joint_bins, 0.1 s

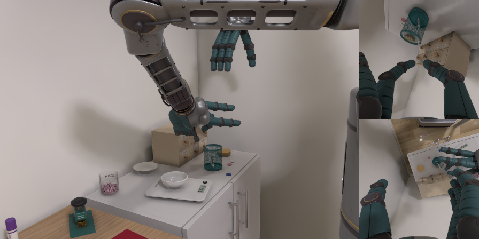R joints 2 32 5 85 -25 66 -77, 738 -259 446, 0 0 -100, 0 100 0, 202, tips 0 -119 232, 37 116 235, 0 116 235, -37 116 235. L joints 40 69 44 104 -62 5 -96, 779 -37 182, 40 -70 -59, 69 65 -31, 23, tips 0 27 232, 37 -162 209, 0 -24 234, -37 -162 209. Torso joints 191. Camera -86 882 525, 71 -67 -23, -69 -72 -4

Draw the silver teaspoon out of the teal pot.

128 128 128 128 128 128 128 255 128 128 128 128 128 128 128 128 128 128 128 128 128 128 128 128 128 128 128 29 128 128 128 128 128 128 128 128 128 128 128 128 128
